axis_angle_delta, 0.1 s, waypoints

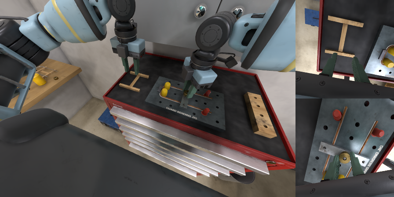R 497 -22 54, 0 0 -100, -85 -53 0, 26. L 497 224 94, 1 0 -100, -5 -100 0, 38. Base. Camera 186 28 342, 59 23 -77, 37 -93 0

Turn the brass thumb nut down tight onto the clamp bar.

right position: 0.0 -0.1 0.1; rotation: 0.00 0.00 -1.00 35.4; gripper: 0.0
left position: 0.0 -0.1 0.0; rotation: -0.03 -1.00 0.02 0.7
base: 0.0 0.0 0.0
